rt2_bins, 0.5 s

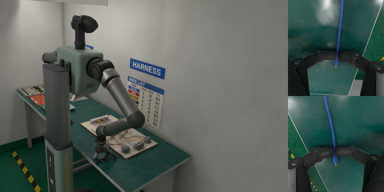R 86 -219 -3, 2 -1 -100, 100 -8 3, 1, tips 0 -12 125, 23 100 132, 0 7 126, -23 100 132. L 81 419 -3, 1 0 -100, -100 -1 -1, 2, tips 0 13 126, 23 -101 131, 0 -7 127, -23 -101 130. Base. Camera -666 -1316 977, 67 66 -34, 72 -68 9

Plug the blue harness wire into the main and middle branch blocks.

0 128 129 129 128 128 128 255 128 132 128 128 125 130 128 124 128 128 125 130 129 128 130 129 128 128 255 128 125 128 128 131 130 128 132 127 128 130 130 128 128 128
